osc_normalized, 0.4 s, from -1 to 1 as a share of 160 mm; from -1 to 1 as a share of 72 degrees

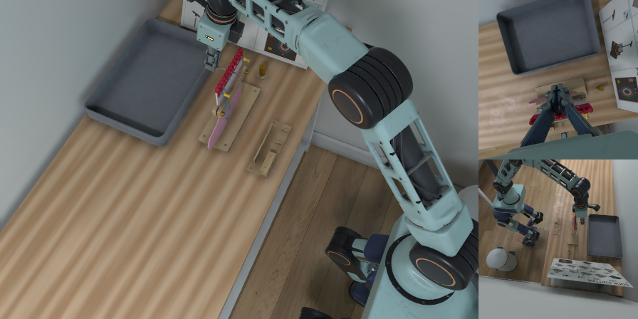R 638 -231 980, 20 0 -98, 2 -100 1, 1. Base. Camera 262 346 1825, 22 -39 -89, -90 -44 -3

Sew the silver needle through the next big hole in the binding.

[-0.046, 0.000, 0.002, 0.000, 0.000, 0.000, 1.00, 0.000, 0.000, 0.000]
